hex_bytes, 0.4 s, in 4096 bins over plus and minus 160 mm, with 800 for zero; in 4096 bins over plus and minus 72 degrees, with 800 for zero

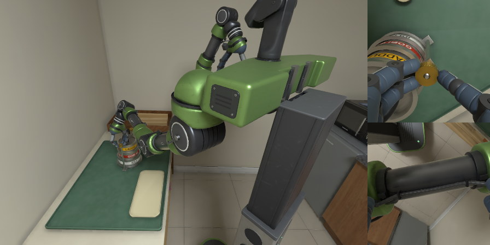R 233 183 843, 0 100 0, -66 0 75, 126, tips 0 -75 146, 12 74 147, -12 74 147. L -373 654 903, 0 100 0, -72 0 -70, 20, tips 0 18 146, 12 -19 147, -12 -18 147. Base. Camera 1697, 2 48 88, 100 -3 0

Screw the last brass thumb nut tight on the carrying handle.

8008008008008008000008008008008008008008008008007EF7F47FA80B7FABAEF858007CE7E68008457F980080E7F3800800800
